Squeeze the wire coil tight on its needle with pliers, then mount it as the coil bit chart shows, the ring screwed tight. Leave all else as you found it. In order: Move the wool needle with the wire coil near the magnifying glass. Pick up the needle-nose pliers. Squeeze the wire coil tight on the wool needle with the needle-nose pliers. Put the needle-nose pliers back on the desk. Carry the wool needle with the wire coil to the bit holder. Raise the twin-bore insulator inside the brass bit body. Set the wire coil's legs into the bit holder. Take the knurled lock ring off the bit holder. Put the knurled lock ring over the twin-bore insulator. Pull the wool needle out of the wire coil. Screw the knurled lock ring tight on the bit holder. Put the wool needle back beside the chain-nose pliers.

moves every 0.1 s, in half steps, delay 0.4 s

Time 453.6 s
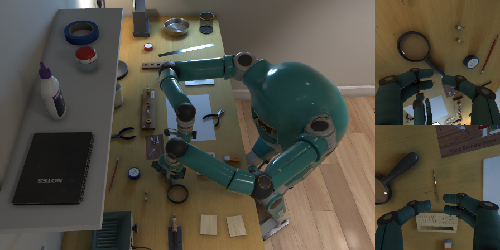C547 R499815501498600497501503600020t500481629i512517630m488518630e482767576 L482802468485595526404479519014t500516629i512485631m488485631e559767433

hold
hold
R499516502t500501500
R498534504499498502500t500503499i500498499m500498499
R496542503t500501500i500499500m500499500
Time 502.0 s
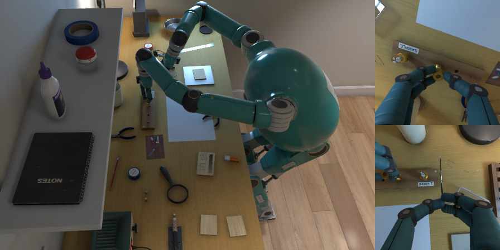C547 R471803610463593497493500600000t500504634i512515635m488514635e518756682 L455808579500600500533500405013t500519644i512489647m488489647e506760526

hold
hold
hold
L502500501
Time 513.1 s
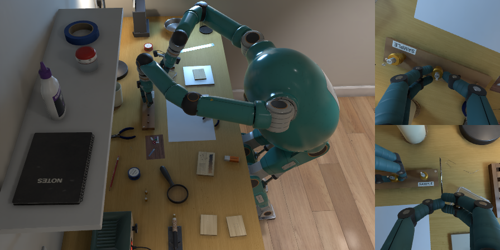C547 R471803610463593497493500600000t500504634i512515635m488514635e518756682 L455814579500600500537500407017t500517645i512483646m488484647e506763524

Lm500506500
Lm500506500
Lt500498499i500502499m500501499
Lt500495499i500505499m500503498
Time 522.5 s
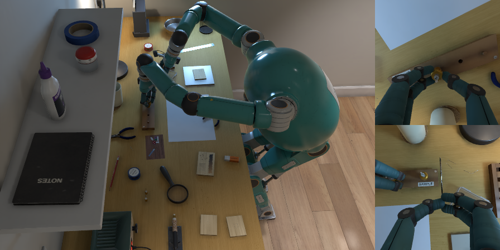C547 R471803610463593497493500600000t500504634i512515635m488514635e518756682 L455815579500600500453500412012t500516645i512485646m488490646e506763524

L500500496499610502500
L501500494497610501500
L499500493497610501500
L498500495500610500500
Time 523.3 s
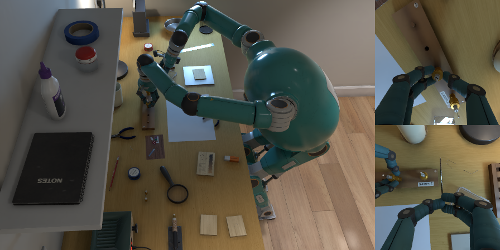C547 R471803610463593497493500600000t500504634i512515635m488514635e518756682 L456815578500600500415500553012t500517645i512486646m488491646e506762523

L496500498499610502500
L494500499499610502500
L496500500500610500500
L497500501500610500500
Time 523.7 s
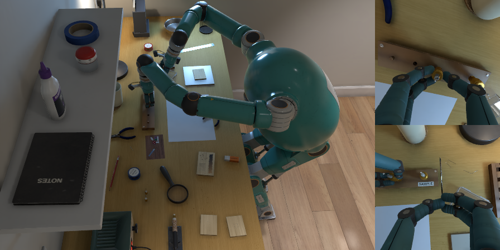C547 R471803610463593497493500600000t500504634i512515635m488514635e518756682 L456815578500600500481500598012t500517645i512486646m488490646e506762523

L497500501499612502500t500490496m500505498
L497500501499612502500
L498500504499612502500
L498500504500612500500
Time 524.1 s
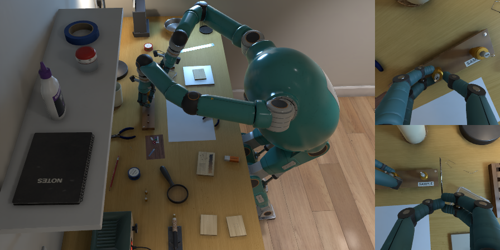C547 R471803610463593497493500600000t500504634i512515635m488514635e518756682 L455815578500600500559499581012t500517645i512486646m488491646e506761523

L500500504500610500500
L500500504499610502500
L503500504499598502500
L501500503500558500500
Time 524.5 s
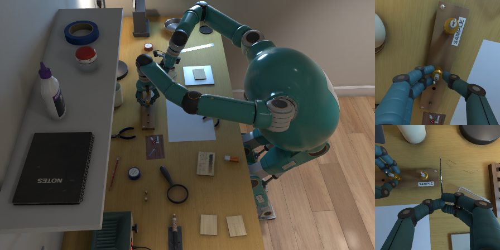C547 R471803610463593497493500600000t500504634i512515635m488514635e518756682 L455815578500600500599500512011t500517645i512486646m488490646e506761524

hold
hold
hold
Lt500496499i500503499m500503499
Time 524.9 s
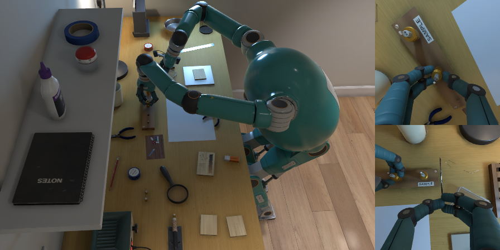C547 R471803610463593497493500600000t500504634i512515635m488514635e518756682 L455815579500600500582500443011t500516645i512486646m488490646e506761524

Lt500501500i500499500m500499500
Lt500502500i500498500m500498500
Lt500502500i500497500m500497500
Lt500502500m500497500
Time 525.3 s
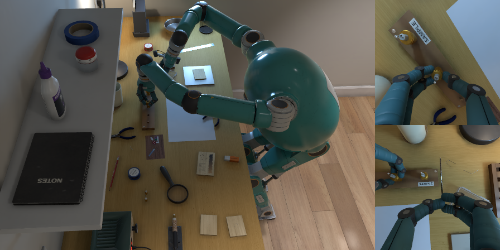C547 R471803610463593497493500600000t500504634i512515635m488514635e518756682 L455815579500600500580500441012t500517645i512486646m488490646e506761525

Li500498500
hold
hold
L501500498500472500500
L499500497500428500500
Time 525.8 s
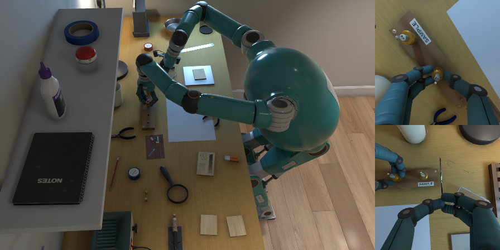C547 R471803610463593497493500600000t500504634i512515635m488514635e518756682 L455815579500600500580500441018t500520645i512483647m488487646e506761525

L499500497500398500500
L499500497501392498500
L499500497501390498500
L499502497500390500500e499510497
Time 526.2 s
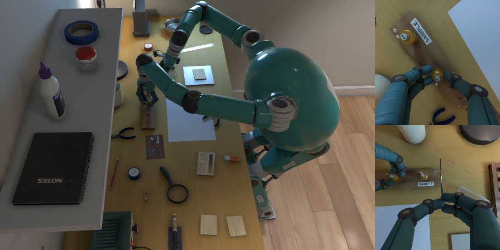C547 R471803610463593497493500600000t500504634i512515635m488514635e518756682 L455815579500600500585500447020t500521645i512482647m488486646e506761525

L499500497500390500500
L501500498500388500500
L501500498500388500500
L501500498501390498500t500499499
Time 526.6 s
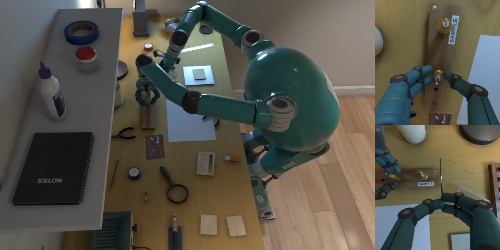C547 R471803610463593497493500600000t500504634i512515635m488514635e518756682 L455815578500600500598500522020t500521645i512482647m488486646e506761524

L501500498501390498500
L503500499500390500500
L503500499500390500500
L503500499500390500500
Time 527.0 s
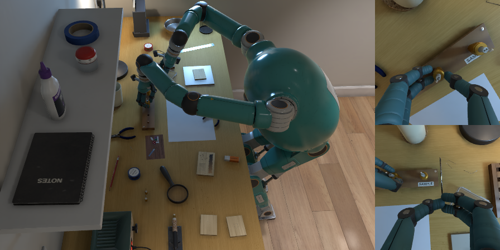C547 R471803610463593497493500600000t500504634i512515635m488514635e518756682 L455815578500600500551500586020t500521645i512482647m488486646e506762524

L502500501501388498500
L502500501501388498500
L502500501500388500500
L502500501500390500500
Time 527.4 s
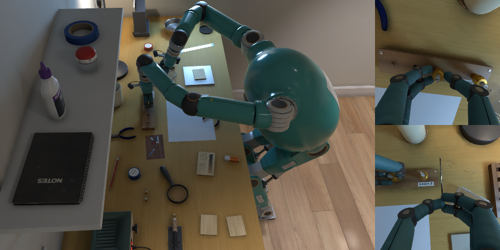C547 R471803610463593497493500600000t500504634i512515635m488514635e518756682 L455815578500600500472500596020t500521645i512482647m488486646e506762523

L502500501501390498500
L501500503501390498500
L501500503500390500500
L501500503500388500500
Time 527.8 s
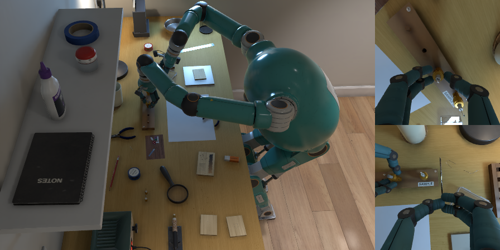C547 R471803610463593497493500600000t500504634i512515635m488514635e518756682 L456815578500600500411500545020t500521644i512482647m488486646e506762523

L499500502501388498500
L499500502501390498500
L499500502500390500500
L497500501500388500500
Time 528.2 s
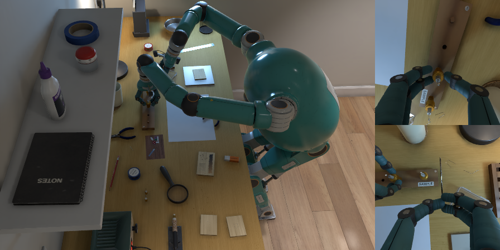C547 R471803610463593497493500600000t500504634i512515635m488514635e518756682 L456815578500600500406500466020t500521644i512482647m488486646e506763523

L496500503501390498500
L497500501501390498500
L499500502500418500500
L500500500500462500500
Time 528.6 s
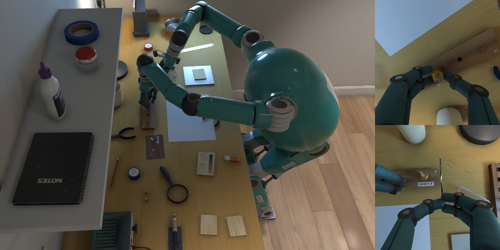C547 R471803610463593497493500600000t500504634i512515635m488514635e518756682 L456815579500600500461500408020t500521644i512482647m488486646e506763523

hold
L500500500500500500500
Lt500502501i500501500
Lt500497501i500505500m500504500
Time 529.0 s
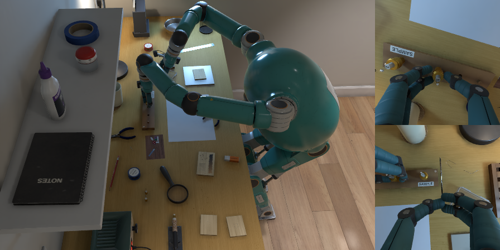C547 R471803610463593497493500600000t500504634i512515635m488514635e518756682 L455815579500600500533500406020t500521644i512482647m488486646e506763524

Lt500497501
Lt500496500i500505500
Lt500501500i500505500m500499500
Li500505500
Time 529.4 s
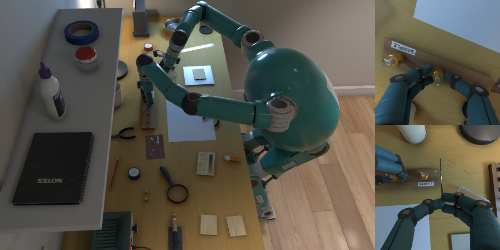C547 R471803610463593497493500600000t500504634i512515635m488514635e518756682 L455815579500600500537500407020t500521645i512482647m488486646e506763525

Lt500498500i500501500m500501500
Lt500485495i500508497m500510497
Lt500479491i500512494m500515494
L500500500500526500500t500483493m500512495
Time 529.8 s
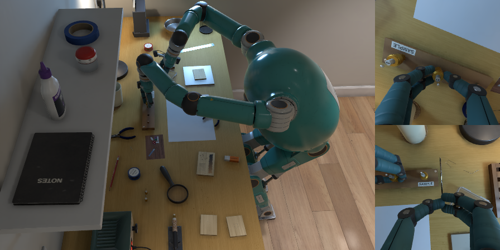C547 R471803610463593497493500600000t500504634i512515635m488514635e518756682 L455815579500600500537500407015t500520646i512487647m488487647e506763525

L502500501500570500500t500482492i500514493m500514494
L503500499500598500500t500480491i500517492m500516493
L503500499499604502500t500478489i500518491m500517492
L503500499499604502500t500475488i500520490m500519491
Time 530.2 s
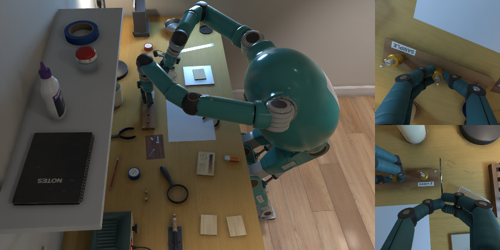C547 R471803610463593497493500600000t500504634i512515635m488514635e518756682 L455815579500600500537500407012t500517645i512488647m488489646e506763525

L503500499500606500500t500472485i500522488m500521489
L501500498500606500500i500523488m500522489
L502500496500606500500
L502500496499606502500
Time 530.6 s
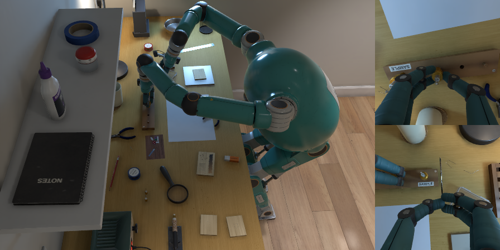C547 R471803610463593497493500600000t500504634i512515635m488514635e518756682 L456815579500600500475500403011t500517645i512489646m488490646e506763524

L502500496499606502500
L499500497500606500500
L499500497498608499500
L499500497497606501500
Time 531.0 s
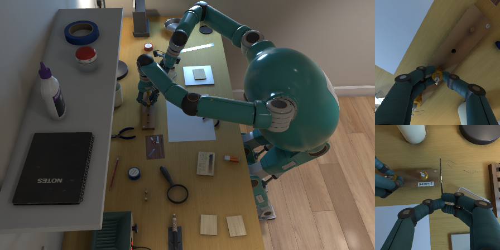C547 R471803610463593497493500600000t500504634i512515635m488514635e518756682 L456815579500600500414500449010t500516645i512489646m488490646e506762523

L499500497499606502500
L497500496500606500500
L497500496500606500500
L497500496499606502500
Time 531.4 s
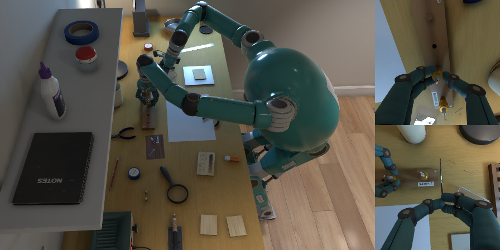C547 R471803610463593497493500600000t500504634i512515635m488514635e518756682 L456815578500600500403500524010t500516644i512489646m488490646e506762523

L496500498499606502500
L496500498500592500500
L496500498500572500500
L498500499500560500500
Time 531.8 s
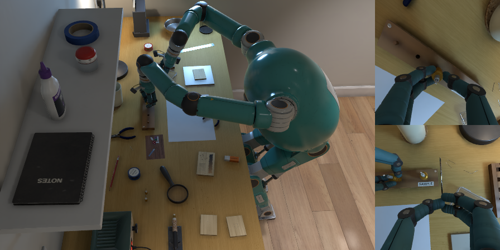C547 R471803610463593497493500600000t500504634i512515635m488514635e518756682 L456815578500600500449500586010t500516644i512489646m488490646e506762523

L498500499499556502500i500524487
L498500499499554502500
L498500499500552500500
L498500499500552500500
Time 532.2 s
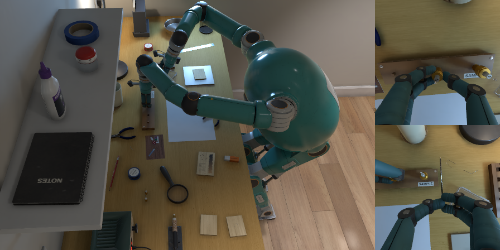C547 R471803610463593497493500600000t500504634i512515635m488514635e518756682 L455815578500600500513500599010t500516644i512489646m488490646e506761523

L497500501499554502500
L497500501499554502500
L497500501500554500500
L497500501500552500500
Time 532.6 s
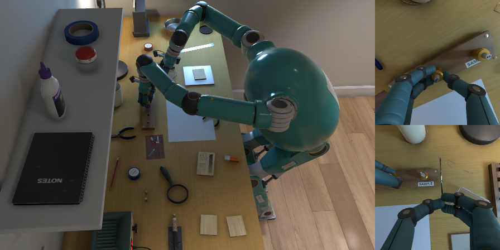C547 R471803610463593497493500600000t500504634i512515635m488514635e518756682 L455815578500600500551500586010t500516644i512489646m488490646e506761523

L499500502500552500500
L499500502499552502500
L499500502499554502500
L499500502500554500500
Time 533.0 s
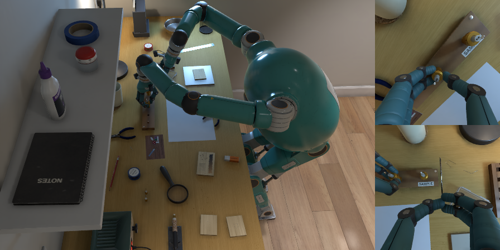C547 R471803610463593497493500600000t500504634i512515635m488514635e518756682 L455815578500600500581500559010t500516644i512489646m488490646e506761524

L499500502500554500500
L499500502500554500500
L499500502500554500500
L499500502500554500500
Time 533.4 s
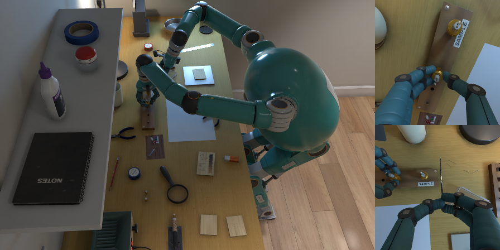C547 R471803610463593497493500600000t500504634i512515635m488514635e518756682 L455815578500600500597500524010t500516644i512489646m488490646e506761524

L501500503499554502500
L502500501499552502500
L500500500500552500500
L500500500500540500500
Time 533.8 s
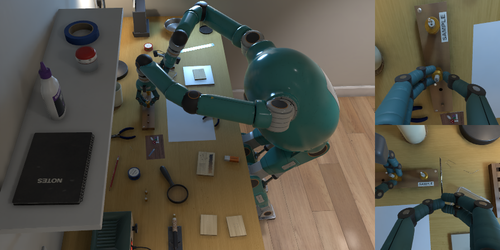C547 R471803610463593497493500600000t500504634i512515635m488514635e518756682 L455815578501600500599499484010t500516644i512489646m488490646e506761525

hold
hold
Lt500474486m500520490
Lt500487495i500512495m500510496
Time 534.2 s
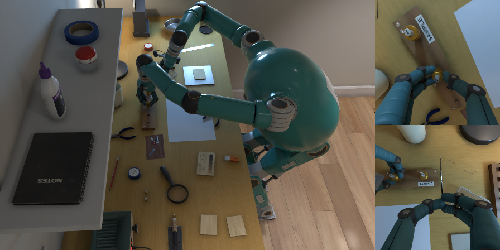C547 R471803610463593497493500600000t500504634i512515635m488514635e518756682 L455815579500600500585500447010t500516644i512489646m488490646e506761525

Lt500501500i500500501m500500501
Lt500502500i500498500m500499500
Lt500502500i500497500m500497500
Lt500502499i500497499m500497499
hold
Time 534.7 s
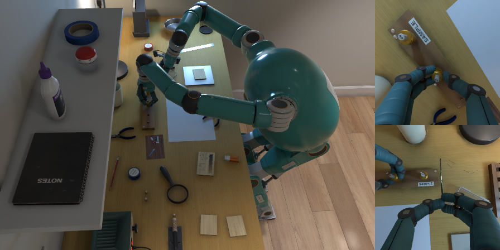C547 R471803610463593497493500600000t500504634i512515635m488514635e518756682 L455815579500600500580500441010t500517645i512489646m488490646e506761524

hold
hold
L500500500500472500500
L498500499501428498500
